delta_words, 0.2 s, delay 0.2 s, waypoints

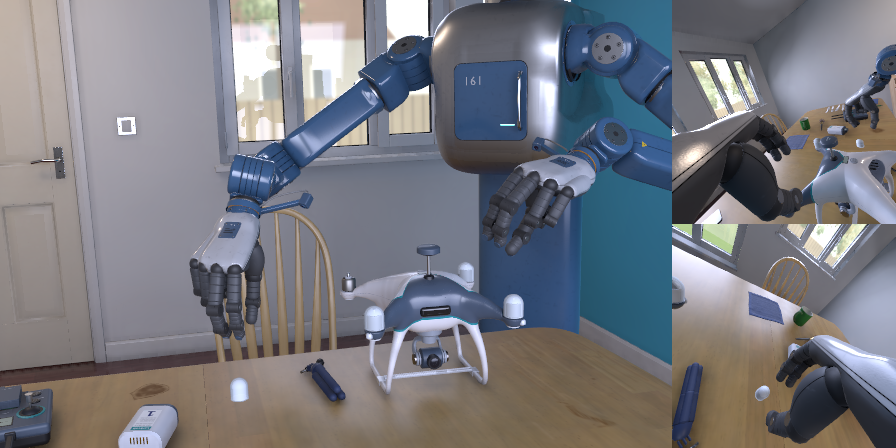R -186 400 1229, 0 100 1, -32 1 -95, 54, tips 22 27 177, 33 101 178, 9 103 178, -14 57 94, -30 56 84. L 285 263 1210, -51 85 -13, 53 43 73, 62, tips 22 -25 176, 34 -108 177, 9 -108 177, -14 -57 91, -30 -56 83. Camera 1283, -1 18 98, 100 4 0

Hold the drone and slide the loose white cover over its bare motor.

R left 5 down 42 near 32 tipnear 1 ccw 2 tipleft 1 close 8t500505500i500499500m500498500r500500498l500500499 L right 0 tipaway 0 open 4t499502500i500499500m500498500r500500502l501501502
